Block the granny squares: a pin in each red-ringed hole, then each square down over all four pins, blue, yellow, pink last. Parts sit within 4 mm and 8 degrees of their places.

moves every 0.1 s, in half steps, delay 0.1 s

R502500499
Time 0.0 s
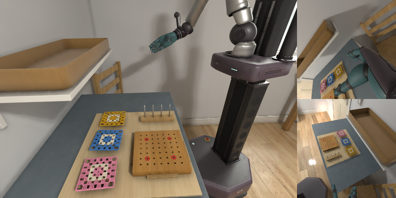C530 R516535473460524411417532546096t515488623i521606624m504606625r487607622l472604602e589442472

B500503499
B501509496
B502518493
B503528489
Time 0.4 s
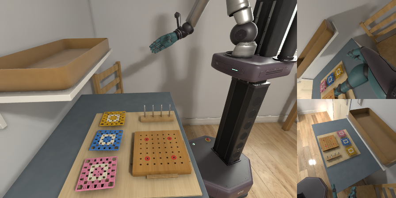C530 R517536471459524412418533547096t515488623i521606624m504606625r487607622l472604602e590442468

B503537485
B504545482
R502498499 B505551480
B506557477
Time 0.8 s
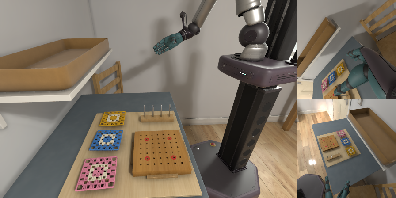C530 R524536459455524414420532551096t515488623i521606624m504606625r487607622l472604602e596442452

B506561475
B507565474
B507567473
B507569472
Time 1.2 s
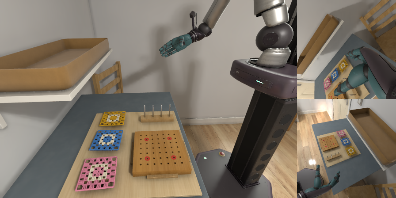C530 R531535440448524418425532557096t515488623i521606624m504606625r487607622l472604602e602442428

B507569472
B507567473
B507564474
B507561475
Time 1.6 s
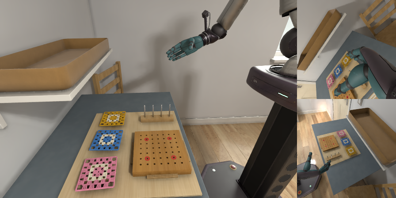C530 R537535419441524423430532563096t515488623i521606624m504606625r487607622l472604602e607442402

B506556477
B505550480
B504542483
B503535486
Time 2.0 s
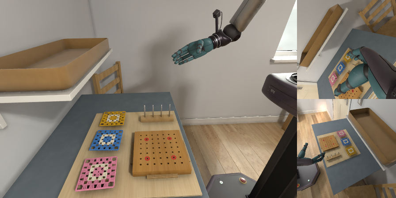C530 R541535402436524427434532568096t515488623i521606624m504606625r487607622l472604602e610442382

B502526489
B501517493
B501508497
hold
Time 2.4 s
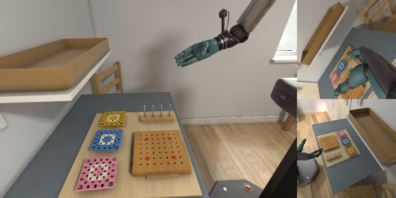C530 R542535397435524428435532569096t515488623i521606624m504606625r487607622l472604602e610442374

hold
hold
hold
hold
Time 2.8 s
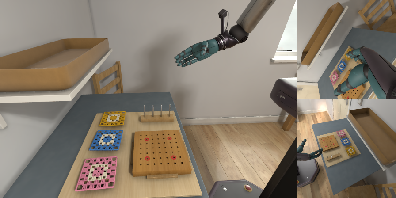C530 R541536398435524428435532569096t515488623i521606624m504606625r487607622l472604602e610442374

hold
Ri499500500m500490500r500497501
Ri497500500m500466493r500476499l501488505
Ri495500500m501445471r501442481l505457504
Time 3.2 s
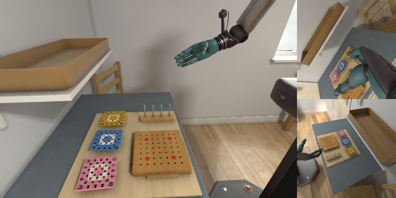C530 R541536398435524428435532569095t515488623i520606624m504591624r487599623l472601604e610442374

Ri495500500m502452457r502441455l507438480
Rm501475462r503464451l505451456
Rl503480459
Rm501498493
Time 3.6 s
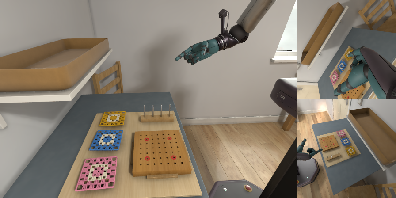C530 R541536398435524428435532569072t515488623i515605624m506544579r490540572l479537568e610442374

Rm501499495l500501492
Rr500500498
R501506502503498501500t500511502i500483502r500501496l500500497
R496520506508496498500
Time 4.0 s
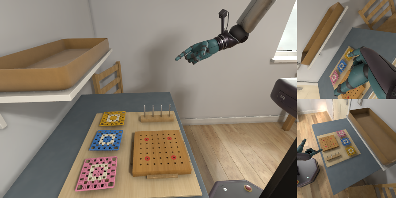C530 R541536398435524428435532569060t515494624i515595626m507543574r490540568l479539560e610442374

R492538512517492499500t500514501i500486501
R486558517525490497500t500510500i500490500r500500499
R483574521531486497500t500509499i500490499
R480586524536484497500t500509500i500490500
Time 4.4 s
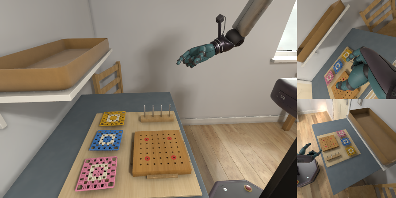C530 R539545401440534428431524569041t515506625i515582625m507543574r490540566l479539560e605446381

R479594527538482496500t500510500i500488500
R479596527540482497500t500510500i500488500
R479598525540484497500t500509500i500487500
R480602523540484495500t500509500i500494500
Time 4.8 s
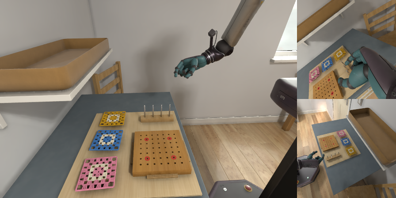C530 R536562406448552432424510565022t515518625i515567626m507543574r490540566l479539560e597455391

R479604516535486495500t500510500i500495500
R478604506527488496500t500508500i500498500
R482592495519492498500t501508498i502488497m500501499r500500499l500501499
R486572489t500505500i500499500m500501500r499500500l500501500
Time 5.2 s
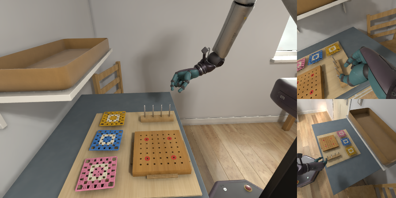C530 R532580408455564438420501560009t516528624i516561625m507543574r490540566l479539559e589467398

R493546490t500508498i501494498m500500499r500500499l500500499
R497524493t501515495i502488495m500500497r500500497l500500498
Rt499499501i499504501m500500501r501500500l501500500
Rt499494502r500500501
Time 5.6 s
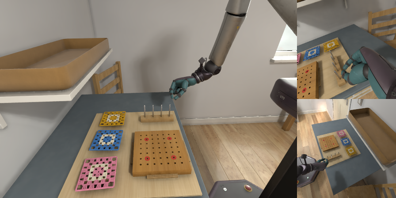C530 R531587407455565439419500559000t516538622i517553623m507544572r490540564l479539558e586472400

hold
Rl500500501
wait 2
R504496498
R504496500
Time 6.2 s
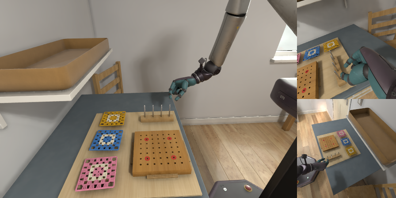C530 R531587407455565439420500559007t515531624i515562626m507544575r490540566l479539560e586471400

hold
hold
hold
R498512492
R496528486
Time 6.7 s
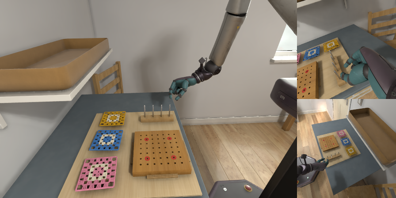C530 R531587407455565439420500559007t515531624i515562626m507544575r490540566l479539560e586472400

R491546480501502502500
R488558475
R485562472
R484560470
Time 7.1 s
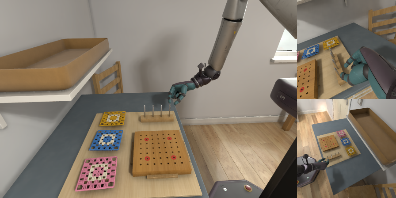C530 R529595404454565439420500560007t515531624i515562626m507544575r490540566l479539560e582479403

R484548470
R485534472
R490518478
R495506489
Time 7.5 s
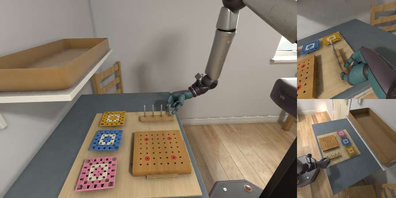C530 R526603399454565440420500560007t515531624i515562626m507544575r490540566l479539560e579485404

R500500496
Rt500505500i501494500
hold
Rt500505500i501494500
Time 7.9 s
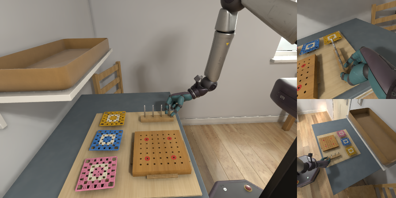C530 R526603398454565440420500560002t515534624i516558626m507544575r490540566l479539560e578486404

Rt500505500i500494500
Rt500504500i500494500
hold
Rt500504498i501494498m500500499
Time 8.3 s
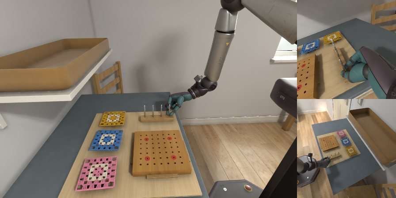C530 R526603398454565440420500560000t515537625i516554626m507544575r490540566l479539560e579486404

Rt501509496i502490496m500500497r500500497l500500497
Rl501500497
Rt501510497m500500497r500500497
Rm500500497r500500497l501501498
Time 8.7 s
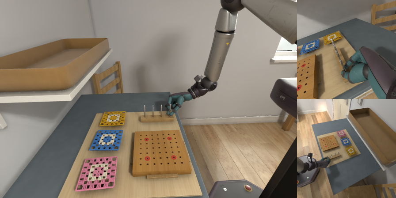C530 R526603398454565440420500560000t515537624i517553625m507544572r490540563l479539557e579486404

Rm500500497l500500498
Rt501509498m500500497r500500497l500500498
Rm500500497r500500497l500500498
hold
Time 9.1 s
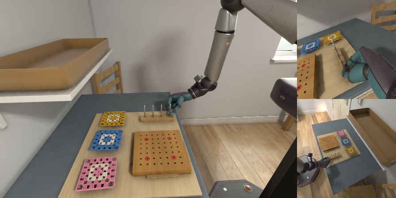C530 R526603398454565440420500560000t515538624i517553626m507544568r490540560l479540554e579486404

R502488499m500500497r500501497l500501498
R502470499
R502452499t502509497m500500497l500501498
R502440499
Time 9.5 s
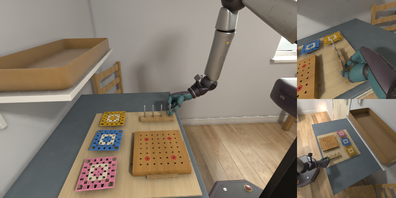C530 R526601398454565440420500560000t515538624i517553626m507544565r490541557l478541552e580482403

R499430494m500501498r499501499l500501499
R495420485500496500500
R485428458500490500500
R470454426500482500500r500502499
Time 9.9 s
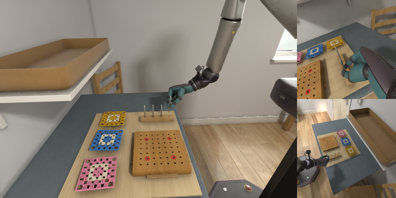C530 R525589397455565439420499559000t515538624i517553626m507545563r490542556l478542551e583471397

R457482397500474500500
R447498381500470500500
R447504377500470500500
R447504375500470500500
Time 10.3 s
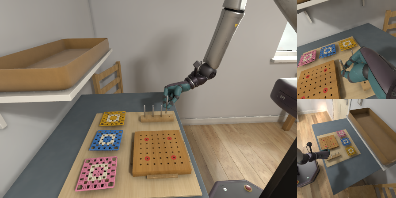C530 R518585380465566433412500547000t515538624i517553626m507545562r490543555l478542551e577469390

R447504377500470500500
R447502377500468500500
R447504377500470500500
R447504375500470500500
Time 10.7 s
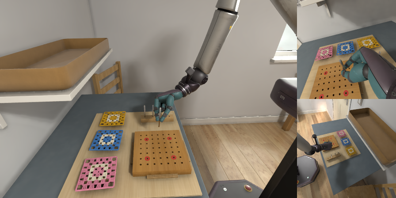C530 R509586358478566428405500530000t515538624i517553626m507545562r490543555l478542551e570471382

R451514384500472500500
R458528398501476502500
R470542426501482502500
R483550459
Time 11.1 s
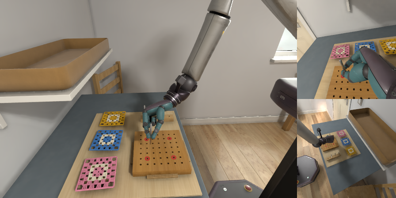C530 R501590339489566425401500514000t515538624i517553626m507545562r490543555l478542551e562477376

R495542485500496500500
hold
R502508499
hold
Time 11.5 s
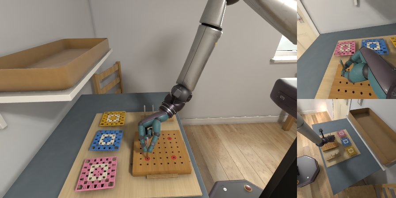C530 R499596335492566425401500511000t515538624i517553626m507545562r490543555l478542551e559482376

R502500499
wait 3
R503500501
R503502501
R503504501
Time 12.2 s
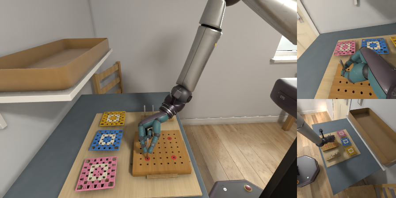C530 R499596335492566425401500511000t515538624i517553626m507545562r490543555l478542551e559482376

R503504501
R503506501
R501506502
hold
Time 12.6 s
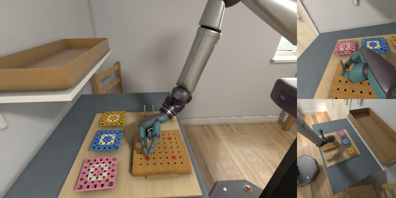C530 R499598335492566425401500511000t515538624i517553626m507545562r490543555l478542551e559483376

hold
R502500499
hold
hold
hold
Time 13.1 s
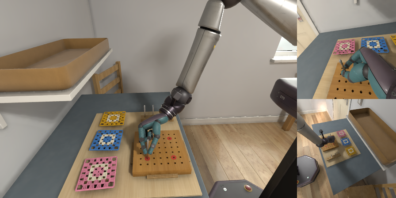C530 R499598335492566425401500511000t515538624i517553626m507545562r490543555l478542551e559483376

R502504499
R502508499
R500512500
R499514498t503509497i501492498
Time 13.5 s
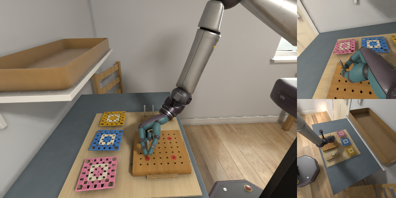C530 R499599335492566425401500511000t515538624i517553626m507545562r490543555l478542551e558485376

R499512498
R502508499t502507498i501493498
R502504499t500502500i500497499
Rt499498500i500501499
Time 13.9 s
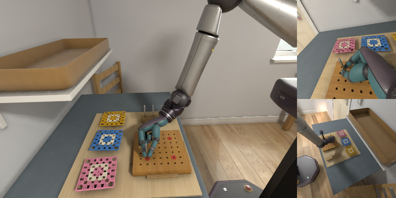C530 R499601335492566425401500511000t516538624i517554626m507545562r490543555l478542551e557486376

Rt499497500i500503500
Rt500495500i500505500
Rt500493500i499509500m500499505r500498504l500498504
Rt500496500i499506500m500499504l500499503
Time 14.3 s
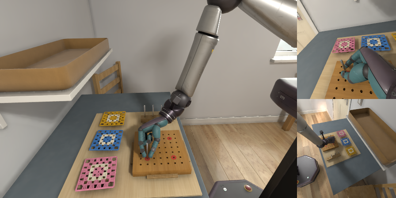C530 R499601335492566425401500511004t515532625i516559626m507545564r490543556l478541552e557486376

Rm500499507r500498507l501498506
Rr500500504l501500503
R503492505m499501504r500500502l500500503
R503478516m499500502r500500502l500500502
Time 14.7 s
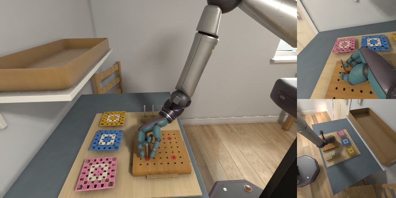C530 R499601335492566425401500511008t515531625i516563626m507544570r490541562l478540557e557486376

R504452527m500500502
R505424535m500500502r500500502
R511412548500504500500m500500502r500500502l501500501
R520422572498512501500m500500502
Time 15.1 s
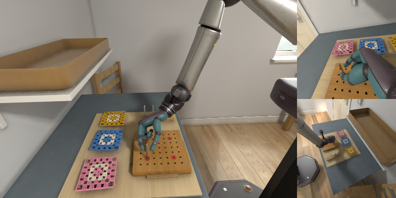C530 R499593340491566425401500511008t515531625i516563626m506544573r490541564l478540558e563477377

R531446596498520501500r500499501
R540472616498526501500
R544488623498528501500
R543496628498530501500
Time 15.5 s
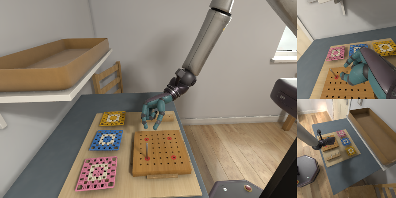C530 R504584356482565426403500523007t515531625i516563626m506544574r490540566l479540559e571470383

R543498628498532501500
R545500627500532500500
R545500627500532500500
R545500627500532500500
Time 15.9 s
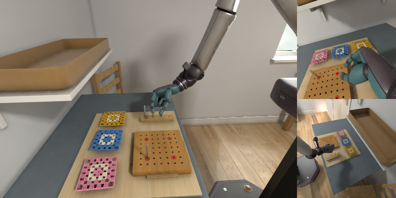C530 R511584378469565431409499541007t515531625i516563626m506544574r490540566l479540559e577470390

R544508619498528501500
R542524606498522501500
R536538583500516500500
R530546556
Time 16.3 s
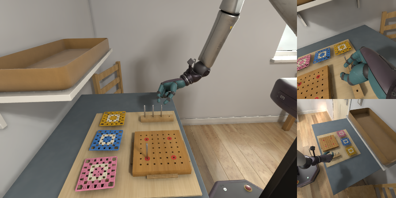C530 R518586399458564436416500555007t515531625i516563626m506544574r490540566l479540559e581474398

R521538532500504500500
R513524514
hold
hold
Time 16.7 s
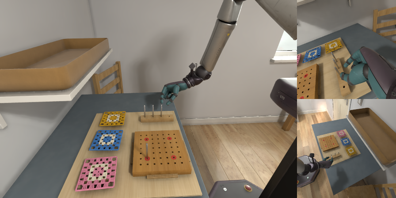C530 R521592405456564437418500557007t515531625i516563626m506544574r490540566l479540559e581478402

R502498499
hold
R501498497
R497510495
R494524487
R488542479
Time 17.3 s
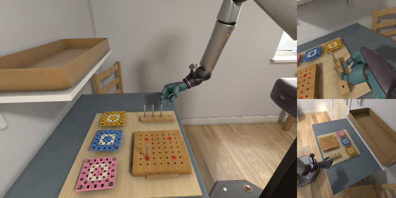C530 R520594404456564437418500557007t515531625i516563626m506544574r490540566l479540559e580480402

R483552473
R479546470
R481534469
R487518477
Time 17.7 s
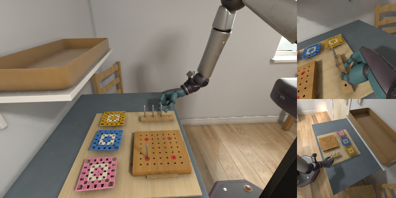C530 R517602400456564437418500557007t515531625i516563626m506544574r490540566l479540559e577486403

hold
hold
Rt500505500i501493500
hold
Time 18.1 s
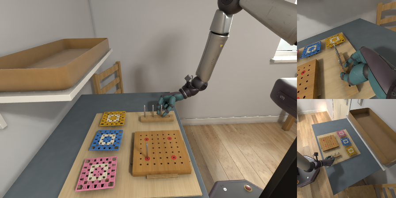C530 R516603398456564437418500557006t515532625i516561626m506544574r490540566l479540559e576487403

Rt500505500i501492499
Rt500505500i501493499
Rt500505500
Rt500503499i500497499
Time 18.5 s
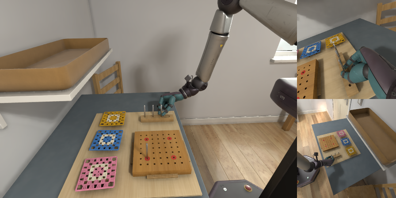C530 R516603398456564437418500557000t515536625i517554626m506544574r490540566l479540559e576487403

Rt500507497i500493497m500500498r500500498l500500499
Rt501509496i501491496m500500497r500500497l500500497
Rm500500497r500500497
Rm500500497r500500497l501500498
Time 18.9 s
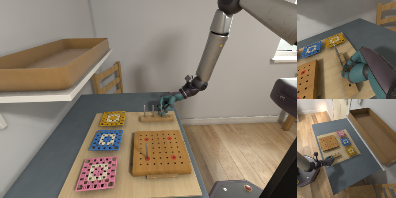C530 R516603398456564437418500557000t515537624i516553625m506544572r490540564l479540557e576487403

Rm500500497r500500497l501501498
Rm500500497r500500497l501501498
hold
Rm500500497r500501497l500500498
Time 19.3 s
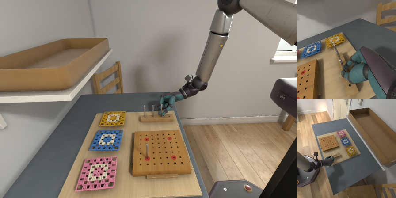C530 R516603398456564437418500557000t515537624i516553625m506544568r490540560l479541554e576487403

hold
R502490499m500500497r500501498l500500498
R502474499
R502456499m500500497r499501498l500501498
R502442499
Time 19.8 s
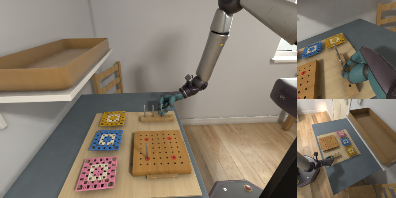C530 R516601398456564437418500557000t515537624i516553625m506544565r490541557l479541552e577484402

R502432495t501506499i501494499m500501499r500502499l500501500
R497422488502498499500t501504499i501496499m500500502r500501501l500500501
R487428466500492500500m500500503r500500503l501499502
R471452432500484500500i501495498m500499503l501499502
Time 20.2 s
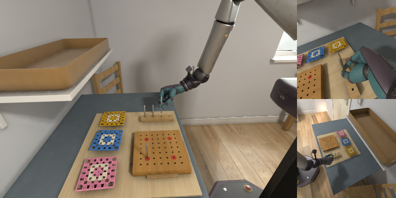C530 R515589397457565437418500557000t515537624i517554626m507544564r490542557l478542552e580473396

R457478403500476500500m500500503r500499502l501499502
R449498385500472500500
R445504380500470500500
R447508379500470500500
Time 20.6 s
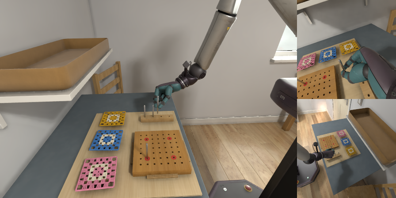C530 R507586378467564431410500543000t515537624i517554626m507544568r490541559l479540554e575472390

R450514387500474500500
R457530401500478500500
R468544427500482500500
R483550457t501506498i501494498m500500499
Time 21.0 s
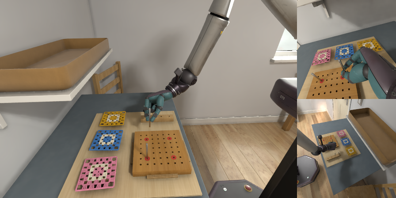C530 R500589362477565427405500531000t515537624i517554626m507544568r490541560l479540554e567477385

R494542483
R500526496
Rt501506499
Ri500493498m500500499r500501499l500500499
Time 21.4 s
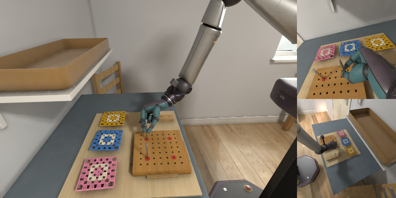C530 R498596358479564426404500527000t515537624i517554626m507544567r490541560l479540554e564482385

hold
hold
R509498505t501507498l500501500
R514498507m500500499
